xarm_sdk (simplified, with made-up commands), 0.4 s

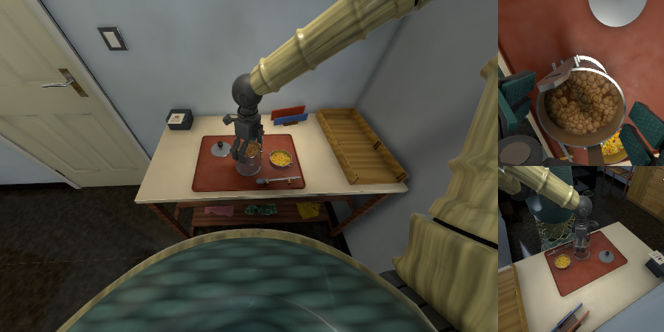R 569 -21 103, 0 0 -100, 82 -58 0, 111. Base. Camera 126 -4 560, 63 -3 -78, -5 -100 0
arm.set_servo_cartesian([568.9, -20.8, 103.3, 179.7, -0.1, 54.8])
arm.set_gripper_position(841)
base.move(0.0, 0.0, 0.0)

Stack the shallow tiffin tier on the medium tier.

arm.set_servo_cartesian([569.0, -21.0, 116.1, 179.7, -0.1, 54.8])
base.move(-0.2, 0.0, 0.0)
